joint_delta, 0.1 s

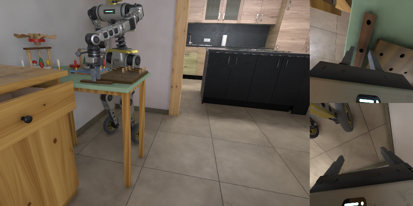R joints -32 16 -30 31 -33 2 -117, -143 -290 469, -7 5 -100, 6 -100 -5, 110. L joints 68 24 -87 35 -96 70 -60, 579 291 808, 0 0 -100, -95 -32 1, 43. Torso joints 465. Base. Camera 1265 1021 1032, -83 -42 -36, -47 88 4

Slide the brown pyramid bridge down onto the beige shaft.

R500500501500500500499500 L488487498478496481493500
